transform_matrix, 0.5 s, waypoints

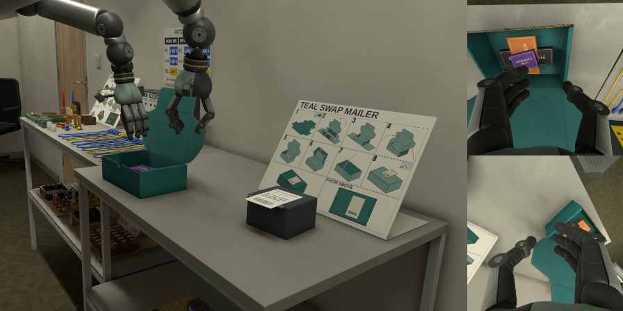R 618 -201 203, 4 21 -98, -74 66 11, 29, tips 0 -24 145, 23 24 146, 0 23 147, -23 22 146. L 604 69 151, 12 -9 -99, 14 99 -7, 54, tips 0 38 145, 23 -35 147, 0 -34 147, -23 -34 147. Base. Camera 19 -1036 367, 65 72 -22, 75 -66 4
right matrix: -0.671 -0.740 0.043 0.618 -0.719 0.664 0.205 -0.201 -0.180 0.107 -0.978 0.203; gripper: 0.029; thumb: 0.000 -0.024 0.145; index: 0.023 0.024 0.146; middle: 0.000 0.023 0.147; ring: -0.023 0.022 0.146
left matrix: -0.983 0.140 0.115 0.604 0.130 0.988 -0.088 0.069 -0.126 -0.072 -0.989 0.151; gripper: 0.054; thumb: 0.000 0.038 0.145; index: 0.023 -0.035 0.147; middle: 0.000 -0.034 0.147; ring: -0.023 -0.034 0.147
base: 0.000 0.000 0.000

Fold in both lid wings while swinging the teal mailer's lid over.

right matrix: -0.029 -0.996 0.089 0.701 -0.987 0.042 0.155 -0.158 -0.158 -0.084 -0.984 0.240; gripper: 0.026; thumb: 0.000 -0.022 0.145; index: 0.023 0.023 0.146; middle: 0.000 0.020 0.147; ring: -0.023 0.021 0.146
left matrix: -0.584 0.811 0.031 0.637 0.793 0.578 -0.195 0.179 -0.176 -0.089 -0.980 0.212; gripper: 0.028; thumb: 0.000 0.025 0.145; index: 0.023 -0.022 0.147; middle: 0.000 -0.021 0.147; ring: -0.023 -0.023 0.147
